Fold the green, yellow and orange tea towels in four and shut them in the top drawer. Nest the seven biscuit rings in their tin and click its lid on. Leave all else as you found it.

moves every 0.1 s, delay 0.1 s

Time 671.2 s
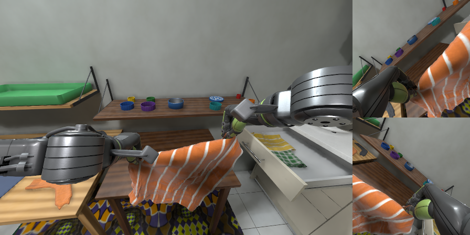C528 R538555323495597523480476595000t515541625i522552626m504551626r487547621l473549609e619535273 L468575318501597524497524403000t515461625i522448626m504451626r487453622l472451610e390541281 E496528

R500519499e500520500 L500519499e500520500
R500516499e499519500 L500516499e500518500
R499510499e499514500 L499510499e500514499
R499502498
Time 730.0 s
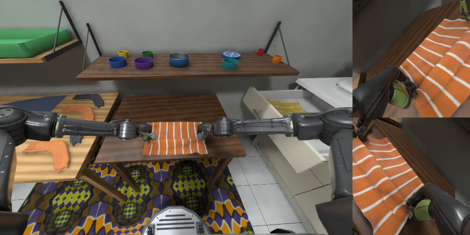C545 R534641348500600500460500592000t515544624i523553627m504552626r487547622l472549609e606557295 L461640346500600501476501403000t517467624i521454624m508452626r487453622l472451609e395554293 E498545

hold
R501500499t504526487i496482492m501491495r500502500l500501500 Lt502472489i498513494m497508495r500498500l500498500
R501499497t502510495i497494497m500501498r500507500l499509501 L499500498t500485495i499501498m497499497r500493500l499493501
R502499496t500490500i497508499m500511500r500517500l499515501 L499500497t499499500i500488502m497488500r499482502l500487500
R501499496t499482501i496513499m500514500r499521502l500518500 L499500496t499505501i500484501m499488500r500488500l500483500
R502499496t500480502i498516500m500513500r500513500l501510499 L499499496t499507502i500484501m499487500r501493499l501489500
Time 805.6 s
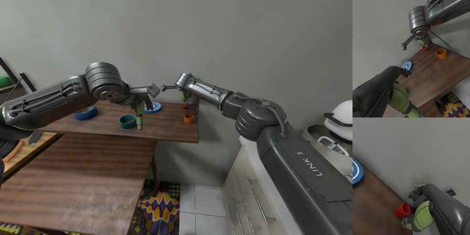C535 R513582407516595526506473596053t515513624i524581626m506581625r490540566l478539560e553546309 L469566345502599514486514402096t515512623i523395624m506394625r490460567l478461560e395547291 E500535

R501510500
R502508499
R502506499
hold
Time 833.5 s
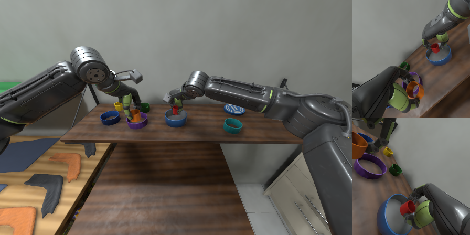C535 R499574374500596528447477581029t515523624i524567626m506566625r490543556l478542551e580540304 L457564349500600500485500401039t515481624i523427626m506428626r490457556l478458551e392547289 E500535

R501504499
R501504499
R501505498
R501505498
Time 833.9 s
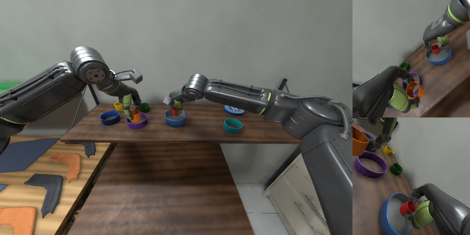C535 R499576374500596528447476581029t515523624i524567626m506566625r490543556l478542551e580541305 L457564349500600500485500401039t515481624i523427626m506428626r490457556l478458551e392547289 E500535

R501505499
R501504499 L501499499
R501504499
R501504498
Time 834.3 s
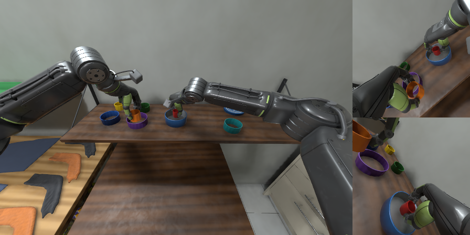C535 R499579374500596528447477581029t515523624i524567626m506566625r490543556l478542551e580543305 L457564349500600500485500401039t515481624i523427626m506428626r490457556l478458551e392547289 E500535

R501504498e498500501
R501504499e500501500
R501504499e499503501
R501505499e499503501
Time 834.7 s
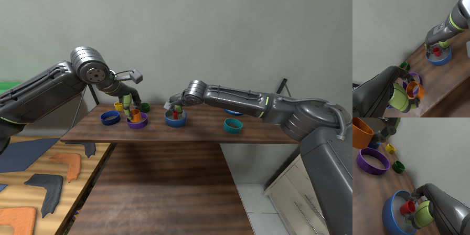C535 R499581374500596528447476581029t515523624i524567626m506566625r490543556l478542551e581543305 L457564349500600500485500401039t515481624i523427626m506428626r490457556l478458551e392547289 E500535

R501504499
R501504498
R501504498
R501504499
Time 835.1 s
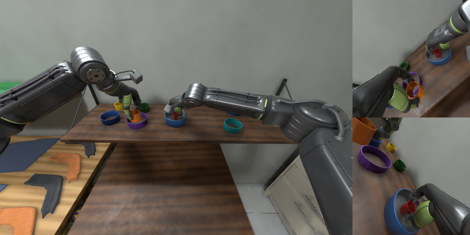C535 R499584374500596528447476581029t515523624i524567626m506566625r490543556l478542551e581544305 L457564349500600500485500401039t515481624i523427626m506428626r490457556l478458551e392547289 E500535

R500505499
R500505499
R501504498
R501499499
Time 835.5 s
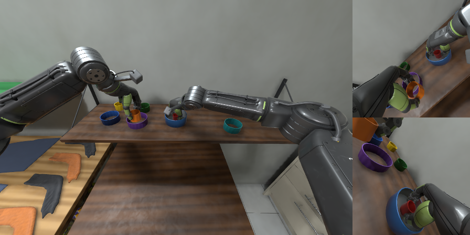C535 R499586374500596528447476581028t515523624i524567626m506566625r490543556l478542551e581545305 L457564349500600500485500401039t515481624i523427626m506428626r490457556l478458551e392547289 E500535

R501498499
Rt502509498m500496498
hold
hold
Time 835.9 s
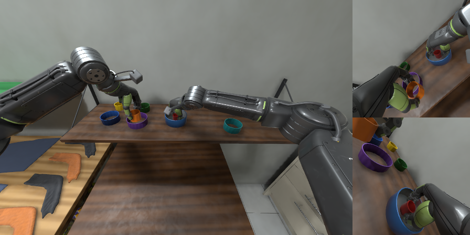C535 R499586374500596528447477581028t515523624i524567626m506566625r490543556l478542551e581545305 L457564349500600500485500401039t515481624i523427626m506428626r490457556l478458551e392547289 E500535

hold
Rt501507499i499496499m500498499
Rt500502500i500499500m500499500 Lt502491498m499504498
Rt500499500i500501500m500501500
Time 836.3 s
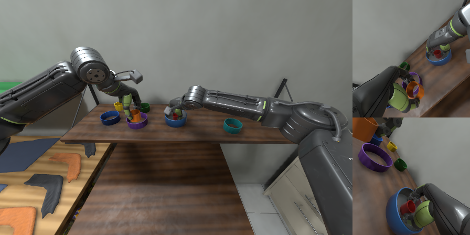C535 R499586374500596528447477581029t516523624i524567626m506566625r490543556l478542551e581545305 L457564349500600500485500401039t515481624i523427626m506428625r490457556l478458551e392547289 E500535

Rt500497500i500503500m500503500
Rt500497500i500504500m500504500
hold
Rt499500500i500504500m500503500r500500503l500500502 Lt500492499i500505499
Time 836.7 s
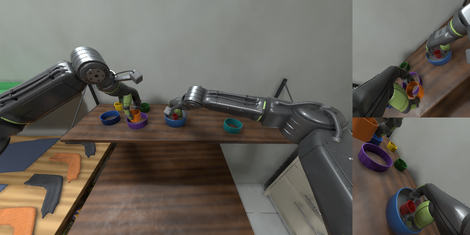C535 R499586374500596528447477581034t516520624i524570626m506569625r490543556l478542551e581545305 L457564349500600500485500401039t516481624i523427626m505429625r490457556l478458551e392547289 E500535

Rm500502500r500498506l501498505
Ri500501499m500502500r500499504l501497504
Rr500497504l500498504
Rr500498504l500500503
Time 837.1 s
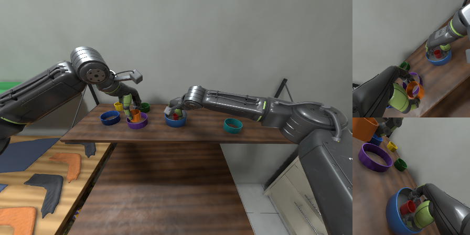C535 R499586374500596528447477581038t515520624i524573625m506573625r490542561l479540555e581545305 L457564349500600500485500401039t516482624i524427625m505429625r490457556l478458551e392547289 E500535

hold
Rl501500502
Rr500501501 Lt499491499
hold
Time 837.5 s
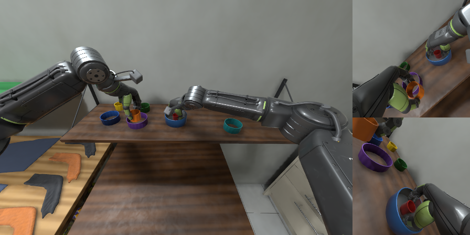C535 R499586374500596528447476581038t515520624i524573625m506573625r490540565l479540559e581545305 L457564349500600500485500401039t516482624i524427625m505429625r490457556l478458551e392547289 E500535

Rl500500501
hold
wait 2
R502499498
hold
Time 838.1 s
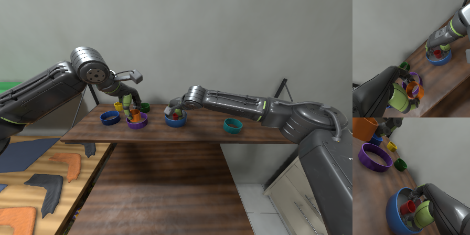C535 R499586374500596528447476581038t515520624i524573625m506573625r490541566l479539560e581545305 L457564349500600500485500401039t514482624i524427625m505429625r490457556l478458551e392547289 E500535

hold
hold
R501493499
R501486499
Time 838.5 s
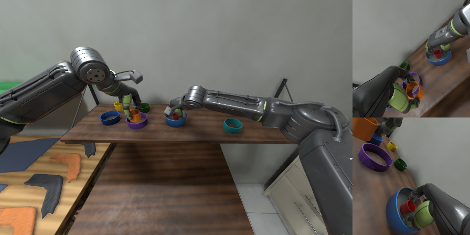C535 R499585374500596528447477581038t515520624i524573625m506573625r490541566l479539560e581545305 L457564349500600500485500401039t514482624i524427625m505429625r490457556l478458551e392547289 E500535

R501478499 L501499499
R503474498
R511474496499500500500 L502499501
R520478493498500500500 L504499502500501500500
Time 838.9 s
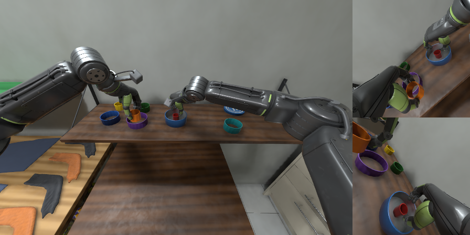C535 R500576374500596528447477581038t515520624i524573625m506573625r490541566l479539560e581542304 L457564349500600500485500401039t514482624i524427625m505429625r490457556l478458551e392547289 E500535

R527485491497501501500 L506498503
R531490490497501501500e522495489 L507498503500501500500
R532493489496501500500 L506498504t502491499m501503500
R531493489496501500500 L505499504500501500500
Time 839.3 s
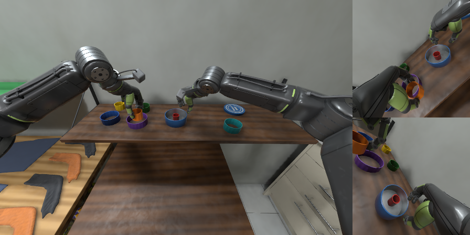C535 R509571371500597524447479582038t515520624i524573625m506573625r490541566l479539560e589539300 L459564351501600500484500401039t514482624i524427625m505429625r490457556l478458551e393547290 E500535

R531493489496502501500 L505499503
R531493489497502501500 L505499503501501501500
R531494489497501500500 L507499505501502501500
R531495489496501500500 L511499506500502500500
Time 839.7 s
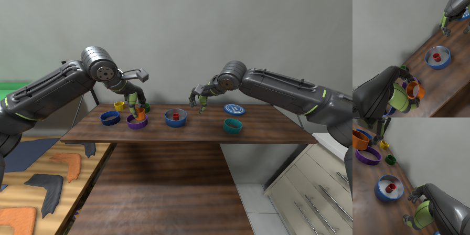C535 R524568366499598519450483585038t515520624i524573625m506573625r490541566l479539560e599539294 L461564353500600500482500402039t515481624i524427625m506428625r490457556l478458551e395547292 E500535

R531496490495502501500 L515500509500503500500
R531497490495502501500e517500485 L519501511500504500500
R531498489496502500500 L523502513500504500500
R530499489496502500500 L525502514500504500500
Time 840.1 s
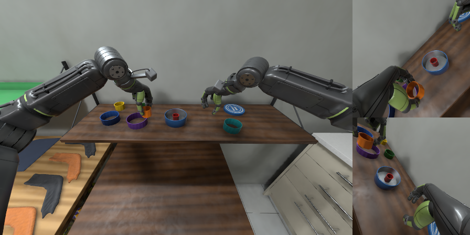C535 R538567362499599512452488587038t515520624i524573625m506573625r490541566l479539560e607540288 L468565358500600500477500403039t515481624i524427625m506428625r490457556l478458551e400546296 E500535

R529500489495502500500 L527501514501505500500
R529501490495502500500 L528502515501505499500
R526501491496502500500 L527504515501505499500
R522501492496501500500 L527505514500504500500
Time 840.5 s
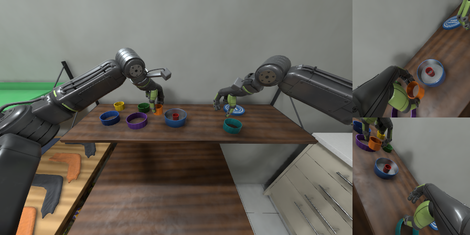C535 R551568358499600506455494589038t515520624i524573625m506573625r490541566l479539560e614542281 L480566365500600500470500404039t515481624i524427625m506428625r490457556l478458551e410546302 E500535

R517500495497501500500 L526508513500504500500
R512500497497501500500 L526510513500504499500e524502508
R508501498498501499500 L523511511500504499500
R505500498499501499500 L520509509501503499500
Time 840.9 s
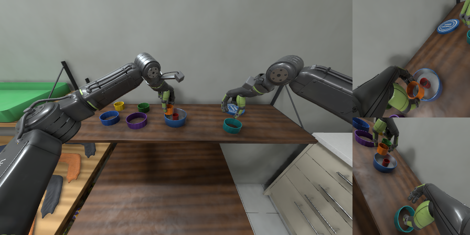C535 R558568356499600501456498590038t515520624i524573625m506573625r490541566l479539560e616543278 L491570371500600499464499407039t516481624i524427625m506428625r490457556l478458551e421547306 E500535

R503500499499501499500 L516508507501502499500
R502500499 L511505504500502499500
L506502502
hold
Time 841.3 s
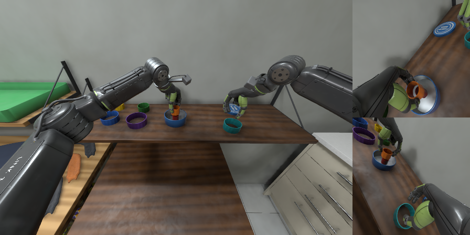C535 R560569356500600500457500590038t515520624i524573625m506573625r490541566l479539560e617543277 L498573374501600499461499408039t516481624i524427625m506428625r490457556l478458551e428548308 E500535

hold
L498499498
hold
hold
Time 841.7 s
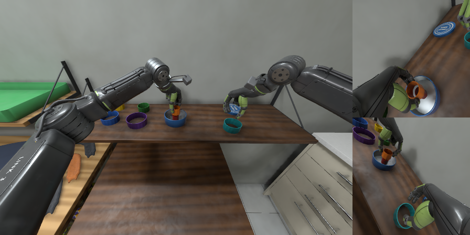C535 R560569356500600500457500590038t515520624i524573625m506573625r490541566l479539560e617543277 L498573374501600499461499408039t516481624i524427625m506428625r490457556l478458551e429548308 E500535

R498499499
R497498499
Re498497502
hold
hold
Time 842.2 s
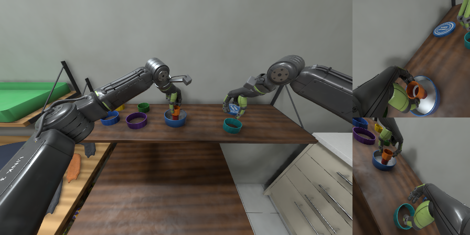C535 R559569356500600500457500590038t515520624i524573625m506573625r490541566l479539560e617543278 L498574374501600499461499408039t516481624i524427625m506428625r490457556l478458551e429548308 E500535

hold
L499500499
L498502499
L498504498
L498505498
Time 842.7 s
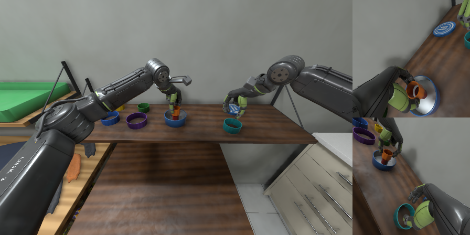C535 R559569356500600500457500590038t515520624i524573625m506573625r490541566l479539560e617543277 L498574374501600499461499408039t516481624i524427625m506428625r490457556l478458551e429549308 E500535

L498505499
L499504499m500504499
L499504498
L499504498
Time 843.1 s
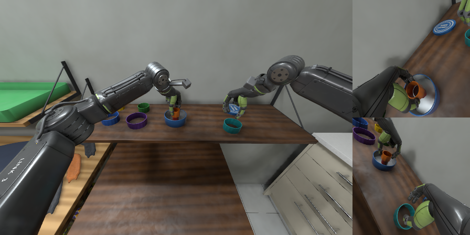C535 R559569356500600500457500590038t515520624i524573625m506573625r490541566l479539560e617543277 L498577374501600499461499408039t516481624i524427625m506428625r490457556l478458551e428550308 E500535

L499504499
L499504499
L498504499
L498504498
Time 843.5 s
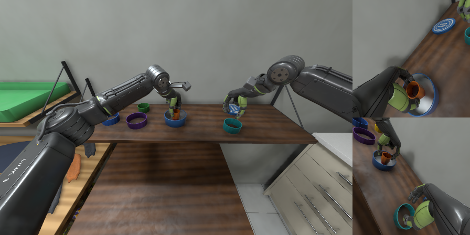C535 R559569356500600500457500590038t515520624i524573625m506573625r490541566l479539560e617543277 L498579374501600499461499408039t516481624i524427625m507429625r490457556l478458551e428552308 E500535

L499504498
L499504499
L499504499
L499505498
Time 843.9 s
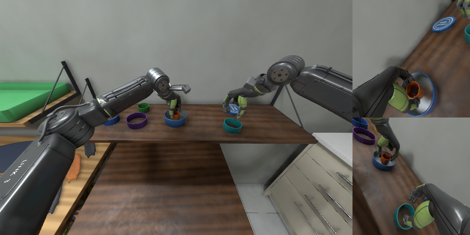C535 R559569356500600500457500590038t515520624i524573625m506573625r490541566l479539560e617543277 L498581374501600499461499408039t516481624i524427625m507429625r490457556l478458551e427553308 E500535

L499505498
L499504499
L499504499
L499504498
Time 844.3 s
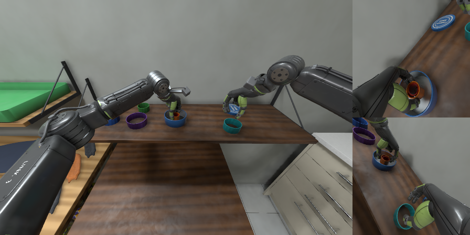C535 R559569356500600500457500590038t515520624i524573625m506573625r490541566l479539560e617543277 L498584374501600499461499408039t516481624i524427625m507429625r490457556l478458551e427554308 E500535

L499503498
L499499499
hold
hold
